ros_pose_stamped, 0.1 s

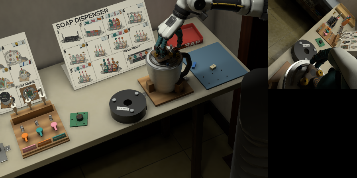R 420 -335 1026, 1 -1 -100, 70 71 0, 69, tips 15 7 125, 24 91 126, 6 90 125, -10 40 66, -22 39 60. Base. Camera 206 1011 2150, 19 -69 -70, -98 -20 -7
pose: {position: {x: 0.4200, y: -0.3354, z: 1.0264}, orientation: {x: 0.381, y: 0.925, z: -0.004, w: 0.006}}
gripper: {position: 0.0687}
thumb: {thumb_x: 0.0154, thumb_y: 0.0070, thumb_z: 0.1246}
index: {index_x: 0.0241, index_y: 0.0914, index_z: 0.1258}
middle: {middle_x: 0.0064, middle_y: 0.0901, middle_z: 0.1253}
ring: {ring_x: -0.0099, ring_y: 0.0402, ring_z: 0.0660}
little: {little_x: -0.0217, little_y: 0.0390, little_z: 0.0597}
base: {forward: 0.0000, left: 0.0000, turn_left: 0.000}

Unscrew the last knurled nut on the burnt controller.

pose: {position: {x: 0.4200, y: -0.3360, z: 1.0230}, orientation: {x: 0.390, y: 0.921, z: -0.002, w: 0.000}}
gripper: {position: 0.0477}
thumb: {thumb_x: 0.0154, thumb_y: 0.0195, thumb_z: 0.1247}
index: {index_x: 0.0240, index_y: 0.0804, index_z: 0.1258}
middle: {middle_x: 0.0064, middle_y: 0.0781, middle_z: 0.1253}
little: {little_x: -0.0215, little_y: 0.0390, little_z: 0.0598}
base: {forward: -0.0001, left: 0.0000, turn_left: 0.000}
